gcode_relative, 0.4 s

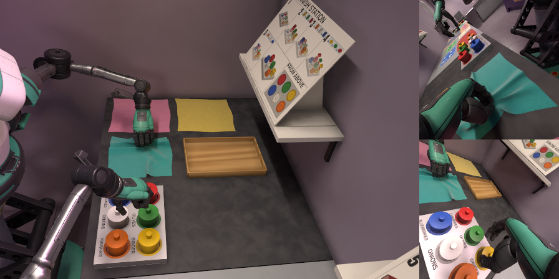R 467 -108 927, 0 0 -100, 84 54 0, 40, tips 15 20 124, 23 75 126, 6 75 125, -10 40 66, -21 39 59. L 464 317 796, 1 1 -100, 0 100 1, 0, tips 17 -47 121, 21 -59 125, 4 -53 124, -13 -53 122, -28 -55 109. Base. Camera 538 -733 1694, 15 76 -64, 99 -11 10

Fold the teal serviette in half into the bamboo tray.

T2 G91 G1 X0.0 Y-2.2 Z16.4
